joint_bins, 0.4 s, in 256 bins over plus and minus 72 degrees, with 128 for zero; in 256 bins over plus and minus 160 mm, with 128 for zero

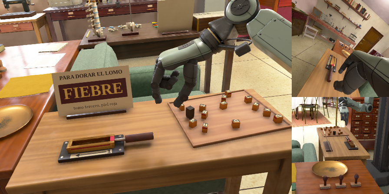R joints -20 5 109 42 -83 -46, 470 311 917, 0 25 -97, 28 93 24, 16, tips 20 30 149, 20 79 150, 8 52 90, -13 48 80. Torso joints 696. Camera -24 452 1213, 86 -15 -49, -21 -98 -7

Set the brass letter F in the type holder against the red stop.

140 134 113 133 110 69 32 128 127 129 128 130 129 128 128 128 128 128 128 128
